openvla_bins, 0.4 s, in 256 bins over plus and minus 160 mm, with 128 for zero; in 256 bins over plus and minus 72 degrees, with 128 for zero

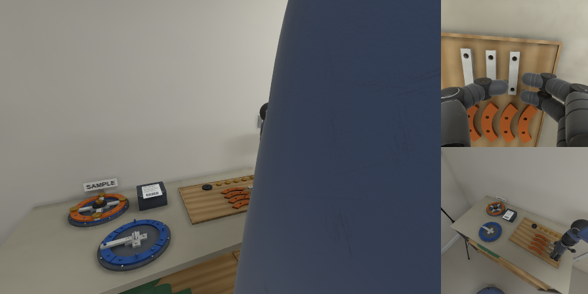R 222 194 961, 1 97 25, 37 23 -90, 18, tips 0 -21 159, 15 20 160, -15 20 160. Base. Camera 491, -1 -97 -26

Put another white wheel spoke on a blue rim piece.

129 139 132 128 128 128 30 128 128 128 128 128 128 128 128 128 128 128 128
